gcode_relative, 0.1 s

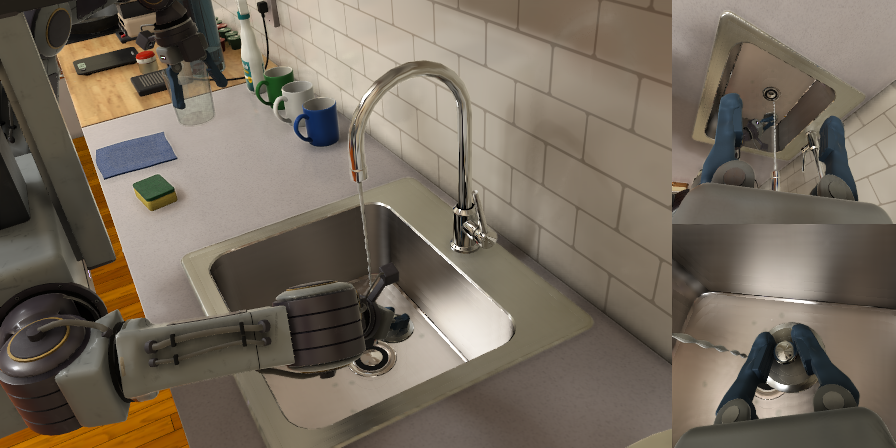R 503 -44 864, 74 31 -60, 38 -92 0, 15. L 340 294 1206, 13 -9 -99, 96 27 10, 72. Base. Camera 143 -767 1599, 30 78 -55, 90 -43 -12

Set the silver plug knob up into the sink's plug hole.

T1 G91 G1 X-4.9 Y11.3 Z-18.4 A0.0 B0.0 C0.0 S0.0
